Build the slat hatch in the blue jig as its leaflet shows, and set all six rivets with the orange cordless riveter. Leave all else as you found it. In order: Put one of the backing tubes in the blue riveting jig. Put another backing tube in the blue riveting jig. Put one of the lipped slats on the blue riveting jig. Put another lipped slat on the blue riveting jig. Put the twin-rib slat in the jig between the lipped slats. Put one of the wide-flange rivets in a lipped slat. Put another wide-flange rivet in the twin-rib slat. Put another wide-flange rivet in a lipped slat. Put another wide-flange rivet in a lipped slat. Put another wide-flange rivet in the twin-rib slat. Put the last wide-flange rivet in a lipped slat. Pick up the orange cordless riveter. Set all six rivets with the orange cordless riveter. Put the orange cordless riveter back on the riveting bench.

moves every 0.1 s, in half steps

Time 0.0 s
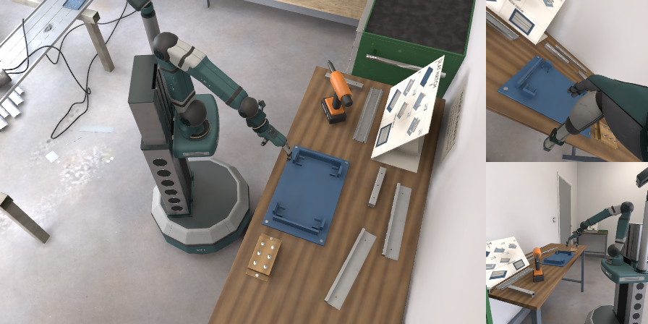C558 R520848479500600501585500447096t515488623i521606624m504606625e423762533

hold
R500496500
R500484500e500484500
R500468500e500466500
R500456500e500458500
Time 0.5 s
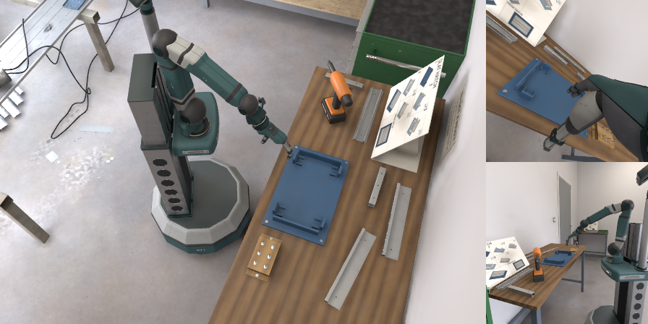C558 R520844479501600501585500447096t515488623i521606624m504606625e423759533

R500448500e496460502
R500452500e499460501
R500456500e500458500
R500462500e501458499
R500460500e500458500
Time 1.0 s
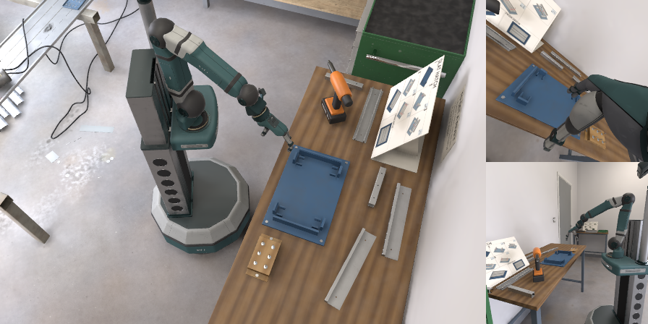C558 R520830479500600501585500447096t515488623i521606624m504606625e422748533

R500458500e500458500
R500458500e500458500
R500464500e501458499
R500474500e506458497
R500488500
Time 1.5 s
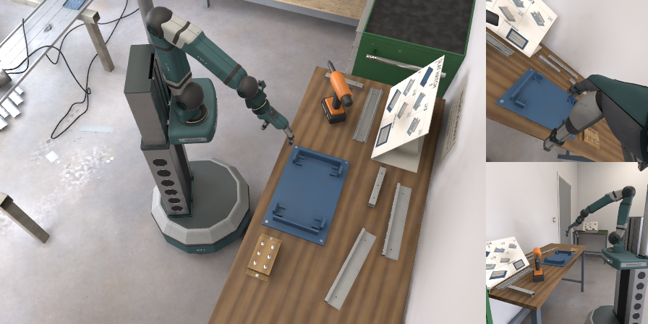C558 R520821479501600501585500447096t515488623i521606624m504606625e423736533

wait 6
Ri501500500m501500500
Ri502500500
Rm502500500
hold
hold
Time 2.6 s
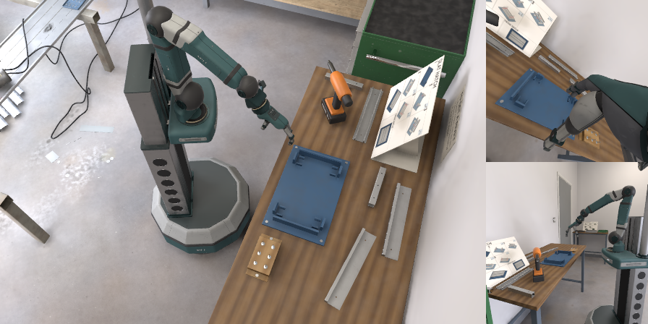C558 R520821479500600501585500447096t515488623i524605624m506606625e423735533

Ri501500500
hold
B500500501
B500500509
B500500526
B500500544
B500500555
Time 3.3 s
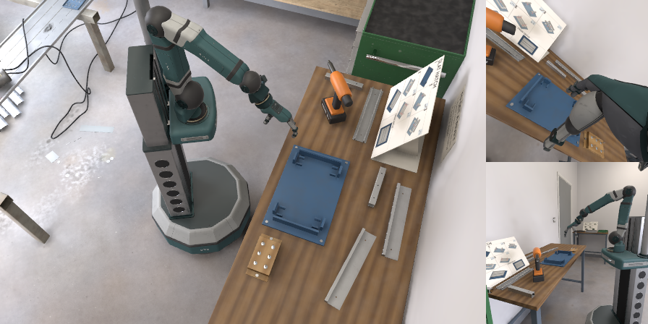C558 R523821486500600501589500454096t515488623i524605624m506606625e422735533

R501500501 B500500559
B500500554
R500498500 B500500541
B500500523
B503500507
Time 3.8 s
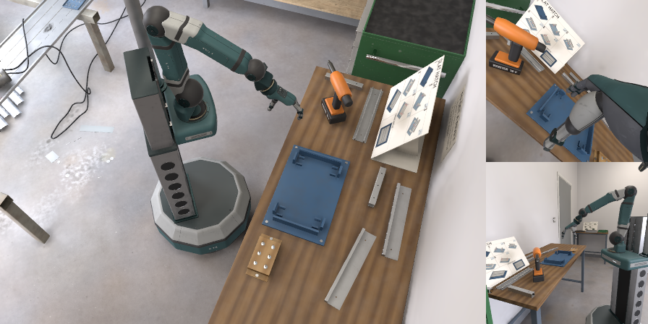C558 R528820504500600501595500469096t515488623i524605624m506606625e421735533

R501500499 B512500499
B525500499
B538500499
R503502500 B548500499
B555500499
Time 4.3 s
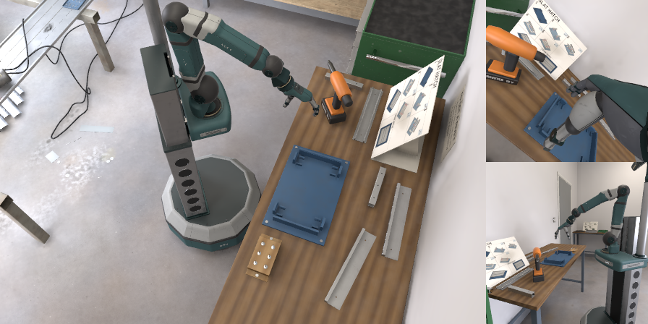C558 R546821509500600501595500469096t515488623i524605624m506606625e436735538

B561500500
B562500500
B561500500
B556500499
B549500499
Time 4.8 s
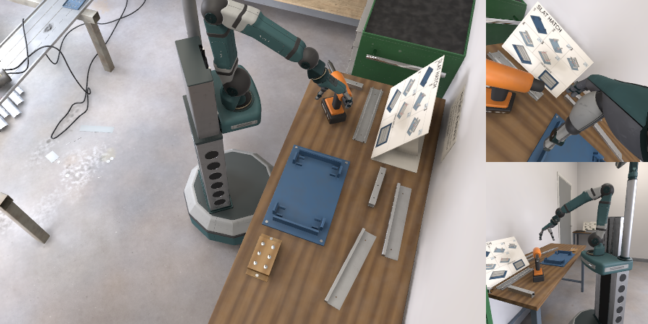C558 R577821518500600501595500469096t515488623i524605624m506606625e467735547

B539500500
B527500500
B514500500
hold
hold
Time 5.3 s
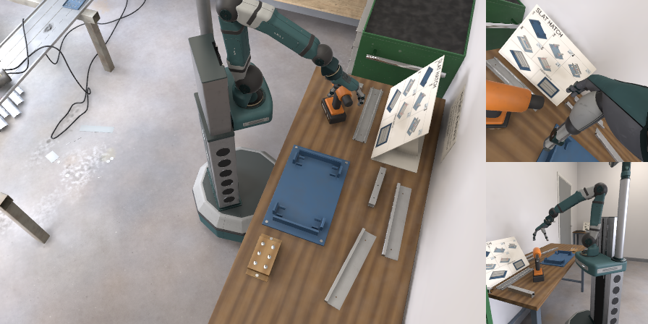C558 R587821520500600501595500469096t515488623i524605624m506606625e480735550

hold
hold
R517494514510506507500t500506501i500491501m500493500
R532488530522516515500t500511501i500485501m500488500
R548486545530524523500t500513501i500486501m500488500
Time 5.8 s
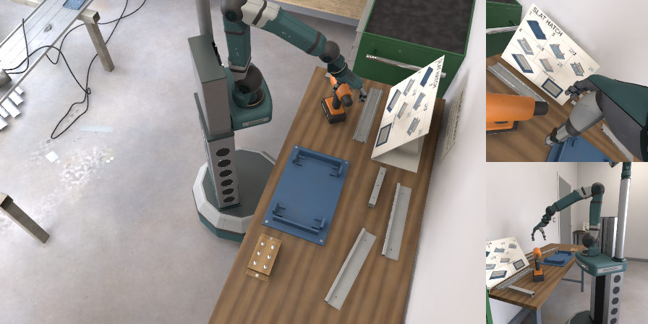C558 R591819525493599512592511462085t515496624i524594626m506598625e484735548

R556482561533530529500t500513500i500489500m500488500
R556482569531534532500t500512500i500489500m500488500
R555482573526536533500t500513500i500490500m500488500
R550484578521538536500t500506500i500496500m500494500
R546490579517538538500t500504500i500497500m500495500
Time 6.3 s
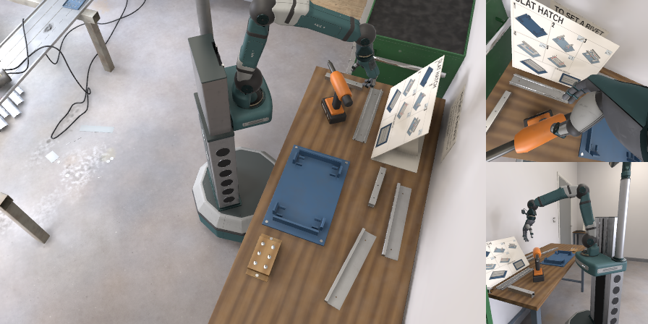C558 R604814545472587542565549442055t515512624i524581626m506583625e508735544

R542500581511540538500m500499500
R536514581504542539500t500508499i500495499m500495499
R531530581498540540500t500503500i500498500m500498500
R526546580491540538500t500511499i499494499m500493499
R521562577487538537500t500498500i500502500m500500501
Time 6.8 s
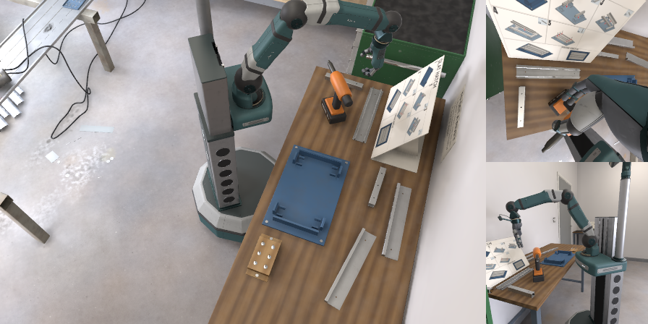C558 R613821568461575554518563425042t515519624i523576625m506577625e535745549

R513572570481536535500i500502500m500501500
R508580565478534532500
R502584562475532529500
R493586560471530528500
R488586557468528525500
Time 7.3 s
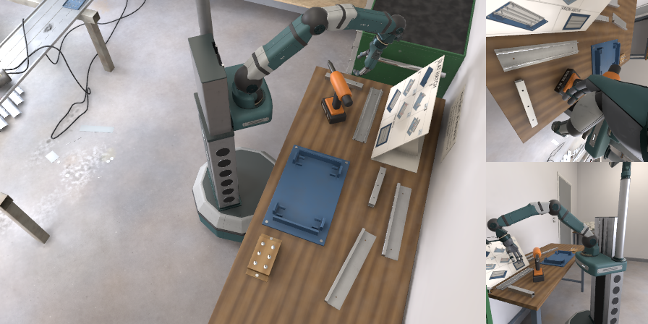C558 R612843587456575548476542413049t515515624i524579625m506579625e555763562

R482584554465526522500
R477578547465522519500
R481560535474516514500
R486540520480510509500
R492522509489506506500
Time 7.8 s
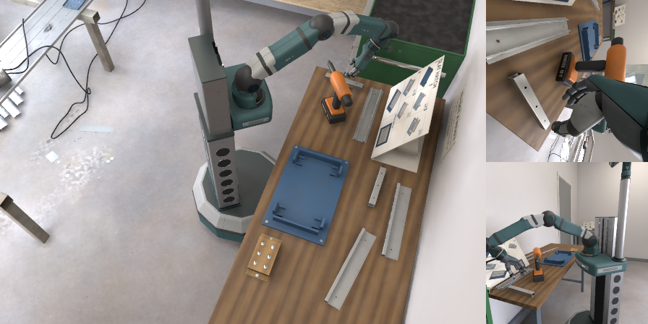C558 R607860596452580535458514411049t515515624i524579625m506579625e564780573

R495514506494502503500
hold
hold
hold
hold
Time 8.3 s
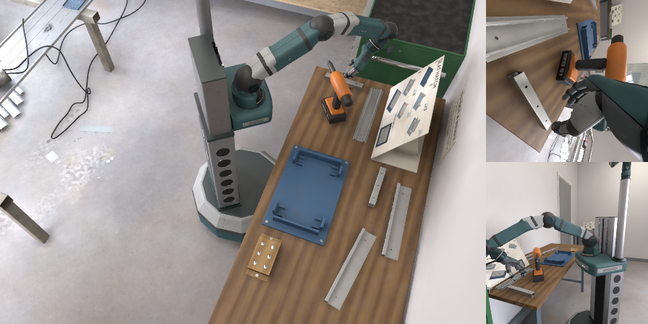C558 R607861597451580535457512411049t515515624i524579625m506579625e564782574

R499524501
R497550506499500499500
R497568506
R499572504
R500560500
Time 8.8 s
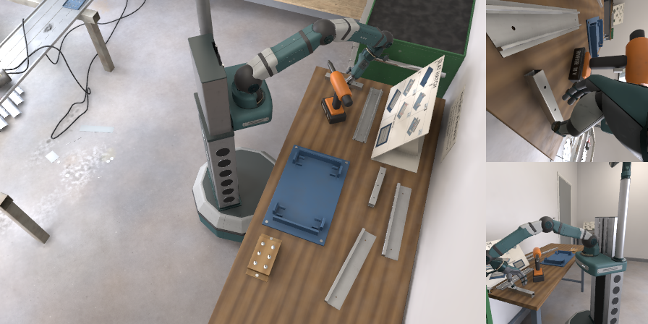C558 R607876598451581534457512410049t515515624i524579625m506579625e567788576

R500540500
R500524500
R500514500
R500506500
hold
hold
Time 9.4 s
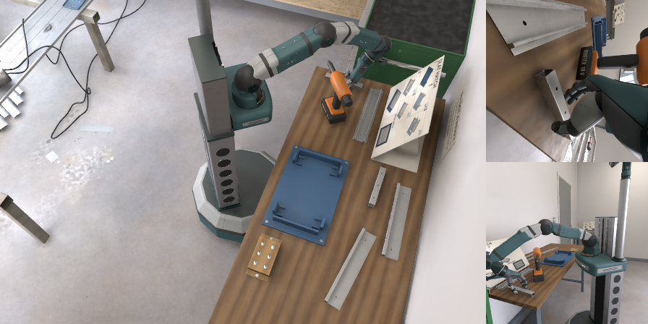C558 R607881598452581534457512410049t515515624i523579625m506579625e568792577

Rt500505500i500495500m500495500
Ri500495500
hold
Rt500504500i500495500m500495500
Rt500503500
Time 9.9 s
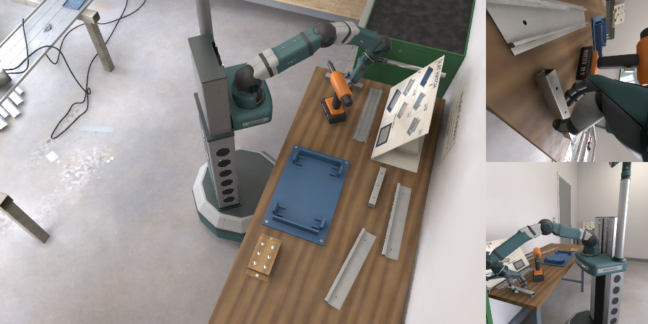C558 R606881598452581534457512410038t515520624i523573625m506573625e568792577

Rt500503500i501496500m500495500
Rt500503500i501496500m500495500
Rt500503500i500496500
Rt500503500i500496500m500496500
Rt500503500i500496500m500495500
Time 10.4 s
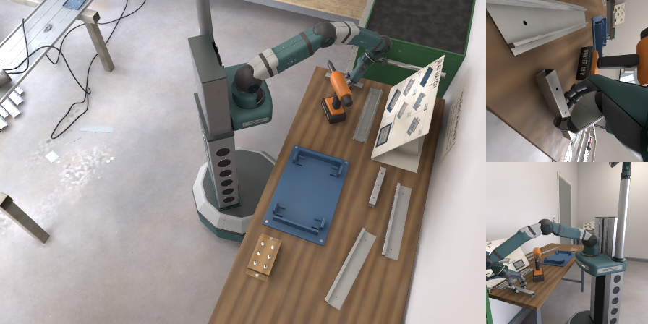C558 R607881598452581534457512410028t516524624i524567625m506567625e568792577

Rt500503500i500496500
Rt500504500i500496500m500495500
Rt500499500i500495500m500495500
Rt500503499i500499499m500499499
Rt501512497i499495498m500496497
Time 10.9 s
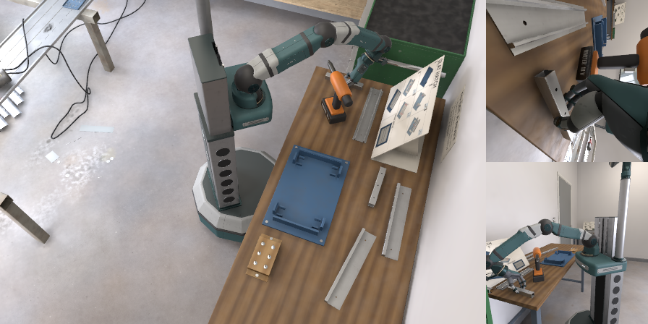C558 R607881598452581534457512410023t516525624i524563625m506562625e568792577

Rt502523493i498493497m500493496
Rt502523493i498490497m500491496
Rm500490496
Ri499489497
Rm499490496
hold
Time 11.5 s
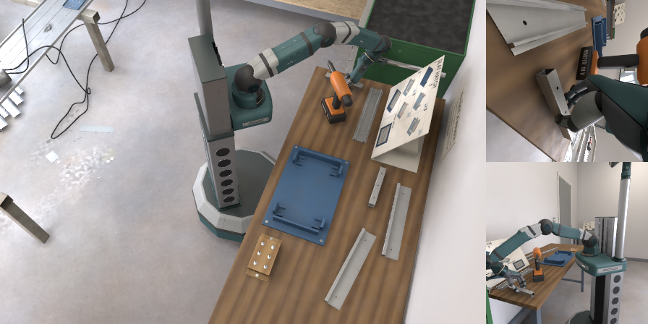C558 R607881598452581534457512410020t516528624i524563625m507562625e568792577

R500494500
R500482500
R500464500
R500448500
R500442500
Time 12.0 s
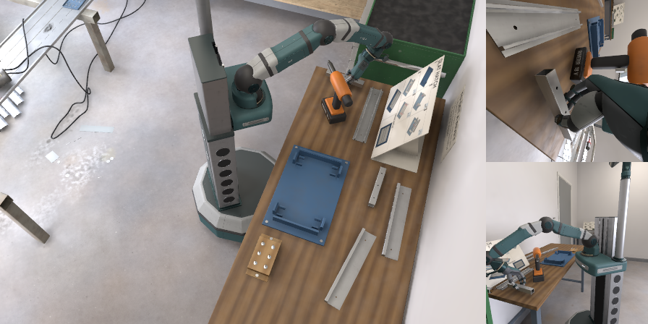C558 R607874598452581534457512410020t516528624i524563625m506562625e567788576

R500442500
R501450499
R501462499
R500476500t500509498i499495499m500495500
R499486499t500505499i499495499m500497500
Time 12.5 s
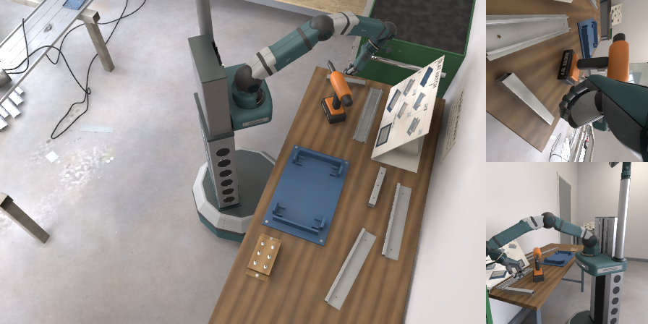C558 R607862598452581534457512410000t517545619i523555623m506553621e564782575

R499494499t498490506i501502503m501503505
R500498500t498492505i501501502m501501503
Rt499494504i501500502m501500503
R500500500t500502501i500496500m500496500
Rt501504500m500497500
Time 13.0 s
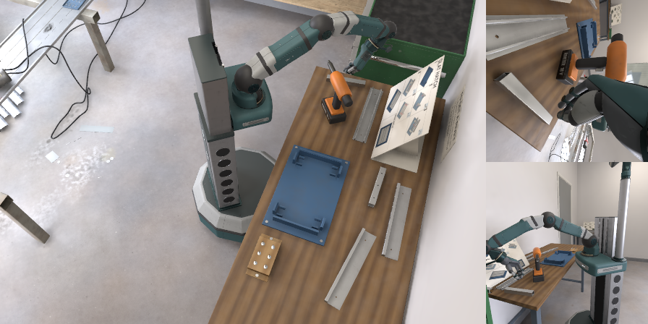C558 R607861598452581534457512410000t515539624i524555626m507552625e564781575

Rt518510498i504516503m501508504
Rt539523488i506553498m502537508
Rt546537474i507573485m500574497
Rt531546461i503570471m498588476
Rt505545459i498541475m496562473
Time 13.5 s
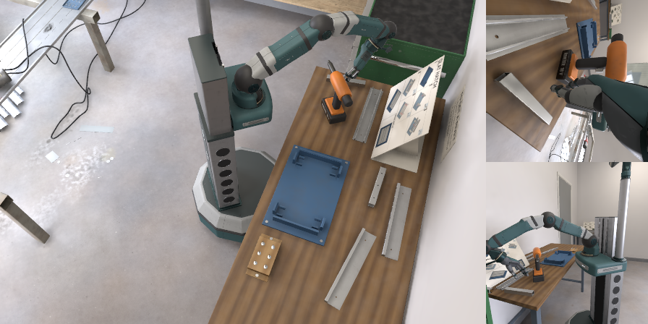C558 R607861598452581534457512410032t564573602i531622616m508619627e564781575

Rt494530472i496518485m497531479
Rt496512487i496504495m498508493
Rt497499502i493488510m499489508
Rt495483511i490457526m499444520
Rt485469513i491425525m500405496
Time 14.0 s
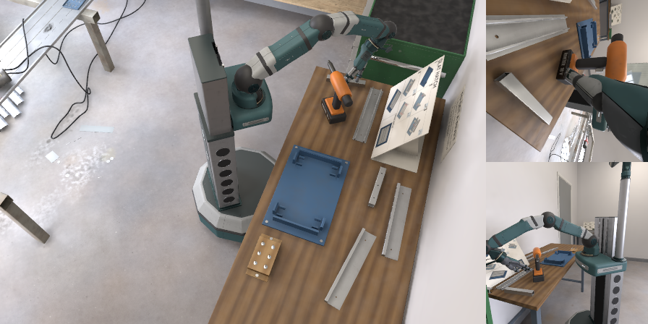C558 R607861598452581534457512410017t558597581i522627612m504632618e564781575

Rt474457506i496423513m502412462
Rt469457495i500446500m503448453
Rt478470494i500478496
Rt487485496i500494498
Rt494495497m500499494
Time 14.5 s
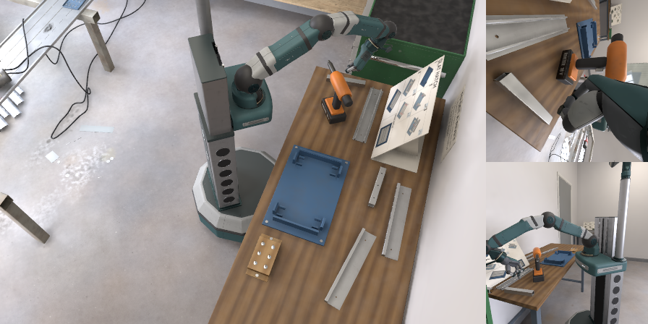C558 R607861598452581534457512410000t526546584i517549625m506544579e564781575

R500502500503498500500t498499497m500500495
R502506504513490495500t497499497i500498500
R504512507522482491500i500499500
R505516510528474488500t498499499i500499500
R506516511534468485500i500501500
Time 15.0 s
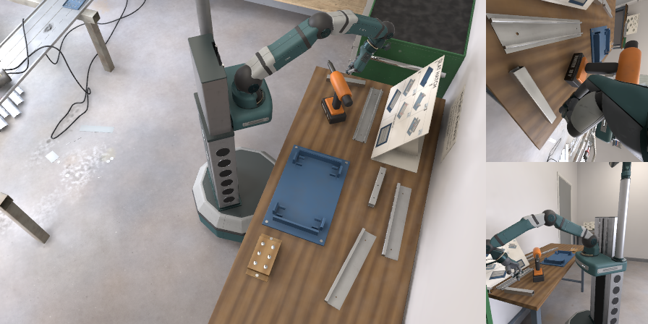C558 R607864599451578539470527409000t521545580i517547624m506544574e562778574

R506514511535462483500i500501500
R505512510533462482500
R505512510531460479500
R505510510528460479500i500502501
R503508508526460478500
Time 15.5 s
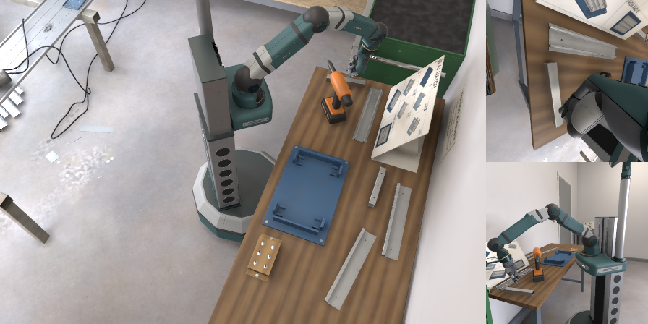C558 R609867602448573544511556418000t521544580i518546624m506544574e557769572

R502506507523458478500
R502502504522456477500
R502502504519456477500
R500502503518456475500
R499500501515456476500
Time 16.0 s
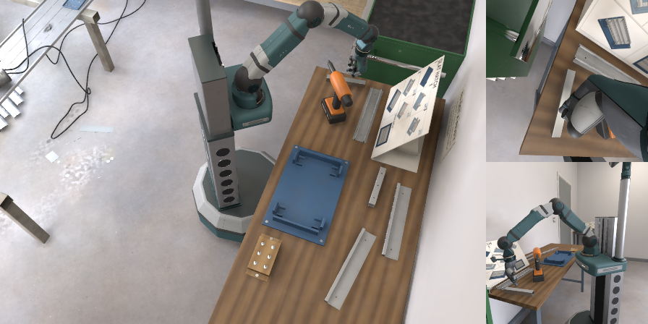C558 R609869604447576537553564444000t521544580i518548624m506544574e551761569

R499498499513456474500
R499498499512456473500
R498496496509456473500
R497494494505456472500
R497494494503456470500
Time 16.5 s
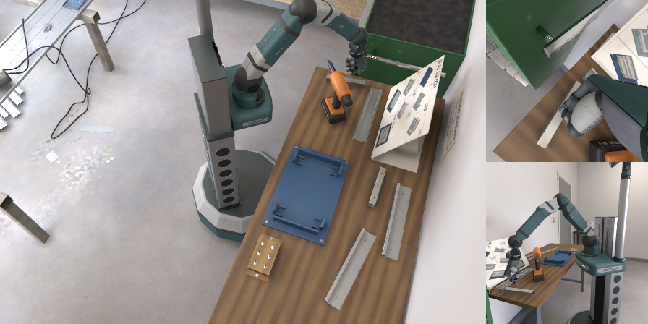C558 R609868602455586523585549480000t521544580i518548624m506544574e543753566

R497492494502458469500
R496494493499462472500
R496500493498468476500
R497516497498480484500
R500526500
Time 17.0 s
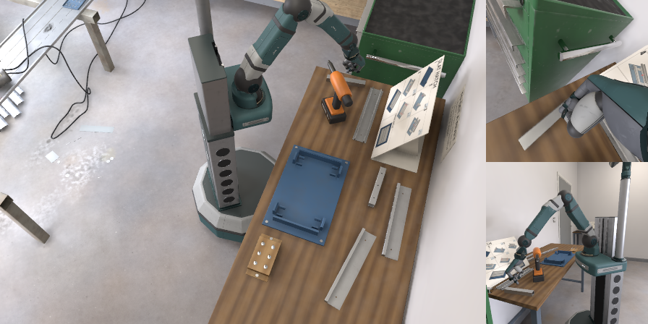C558 R609869600471595510595528510000t521544580i518548624m506544574e538749564

R500524500
R500512500
R499504499500500500500
R500502500
hold
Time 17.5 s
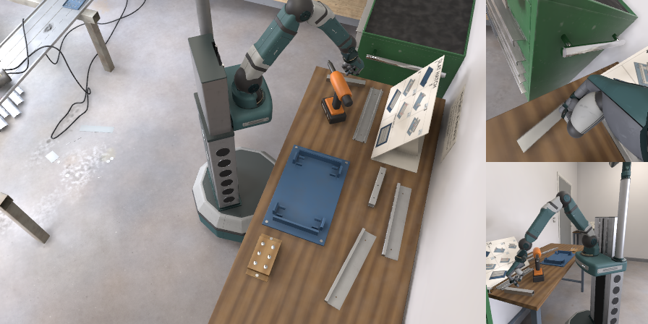C558 R609872600471595510595528510000t521544580i518548624m506544574e540751565

hold
R501512501
R506526503
R506526503
R500518500
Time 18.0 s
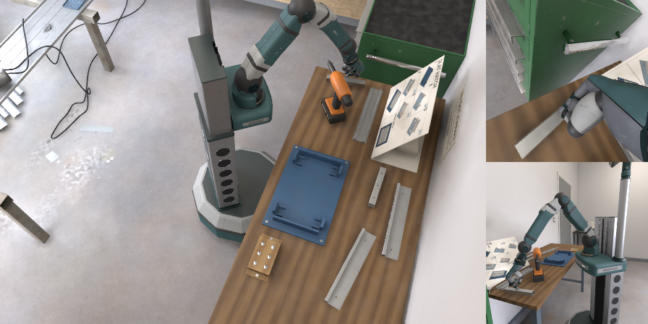C558 R609877601471595510595528510000t521544580i518548625m506544574e543753566

R499510499
R500508500
R500508500i499501500
R497508500500500500500i499503501
hold
